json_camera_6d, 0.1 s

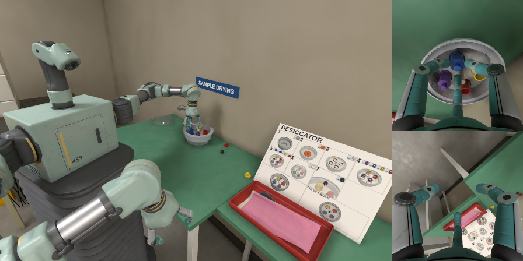R -74 265 550, 16 68 72, 45 -69 56, 80, tips 0 -48 147, 41 24 147, -42 24 147. L -29 -20 1239, -5 89 45, -18 -45 87, 32, tips 0 24 147, 21 -12 146, -21 -13 146. Base. Camera 616, 3 -90 -44
{"right": {"position": [-0.074, 0.265, 0.550], "rotation": [-0.878, -0.236, 0.417, 0.452, -0.694, 0.560], "gripper": 0.080, "thumb": [0.000, -0.048, 0.147], "index": [0.041, 0.024, 0.147], "middle": [-0.042, 0.024, 0.147]}, "left": {"position": [-0.029, -0.020, 1.239], "rotation": [-0.982, 0.041, -0.184, -0.183, -0.450, 0.874], "gripper": 0.032, "thumb": [0.000, 0.024, 0.147], "index": [0.021, -0.012, 0.146], "middle": [-0.021, -0.013, 0.146]}, "base": [0.000, 0.000, 0.000]}

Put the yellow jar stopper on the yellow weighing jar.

{"right": {"position": [-0.074, 0.265, 0.550], "rotation": [-0.878, -0.236, 0.417, 0.452, -0.695, 0.559], "gripper": 0.080, "thumb": [0.000, -0.049, 0.147], "index": [0.042, 0.024, 0.147], "middle": [-0.042, 0.024, 0.147]}, "left": {"position": [-0.029, -0.024, 1.237], "rotation": [-0.982, 0.041, -0.184, -0.183, -0.450, 0.874], "gripper": 0.032, "thumb": [0.000, 0.024, 0.147], "index": [0.022, -0.012, 0.146], "middle": [-0.021, -0.013, 0.146]}, "base": [0.000, 0.000, 0.000]}
